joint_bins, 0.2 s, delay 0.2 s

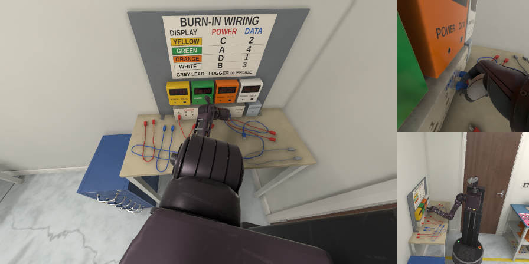R joints 10 15 87 95 -43 -69 88, 44 -659 48, 8 -58 -81, -97 -22 6, 3, tips 6 31 102, 12 55 106, 6 38 53, -8 36 47, -19 35 43. Torso joints 691. Base. Head -78 52. Camera 63 -74 605, 13 -60 -79, -98 -21 0

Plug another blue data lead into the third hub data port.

125 120 132 139 138 132 125 41 131 124 129 128 129 128 128 127 132 128 126 132 128 128 130 128 128 128 128 128 128
